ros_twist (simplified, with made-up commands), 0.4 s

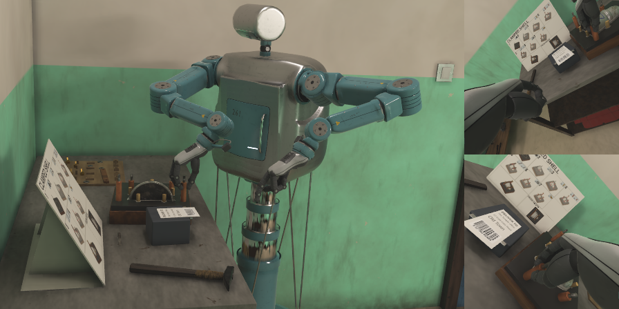R 445 39 953, 2 -2 -100, 86 -51 3, 9, tips 15 35 125, 21 59 125, 4 59 125. L 379 359 988, 0 0 -100, -95 30 0, 0, tips 33 -78 95, 29 -110 121, 5 -40 64. Base. Camera 1661 1331 1535, -72 -65 -26, -68 73 6

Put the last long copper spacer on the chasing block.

right_twist: {linear: {x: 0.000, y: 0.000, z: 0.000}, angular: {x: 0.00, y: 0.00, z: 0.00}}
right_gripper: {position: 0.012}
right_thumb: {thumb_x: 0.000, thumb_y: -0.036, thumb_z: 0.011}
right_index: {index_x: 0.003, index_y: 0.021, index_z: 0.007}
right_middle: {middle_x: -0.001, middle_y: 0.022, middle_z: 0.008}
left_twist: {linear: {x: 0.000, y: 0.000, z: 0.000}, angular: {x: 0.00, y: 0.00, z: 0.00}}
left_gripper: {position: 0.000}
left_thumb: {thumb_x: 0.000, thumb_y: 0.000, thumb_z: 0.000}
left_index: {index_x: 0.000, index_y: 0.000, index_z: 0.000}
left_middle: {middle_x: 0.000, middle_y: 0.000, middle_z: 0.000}
cmd_vel: {linear: {x: 0.000, y: 0.000}, angular: {z: 0.000}}
